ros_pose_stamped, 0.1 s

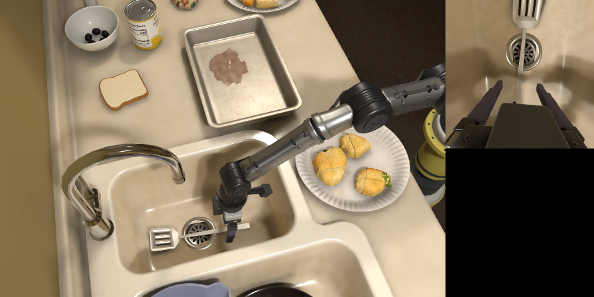R 632 43 780, 11 0 -99, -9 -100 0, 73. Camera 701 419 1797, -10 -50 -86, -97 25 -4
pose: {position: {x: 0.6319, y: 0.0430, z: 0.7800}, orientation: {x: 0.998, y: -0.045, z: 0.053, w: 0.000}}
gripper: {position: 0.0730}

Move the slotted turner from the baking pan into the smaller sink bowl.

pose: {position: {x: 0.6288, y: 0.0435, z: 0.8310}, orientation: {x: 0.998, y: -0.045, z: 0.051, w: 0.000}}
gripper: {position: 0.0800}
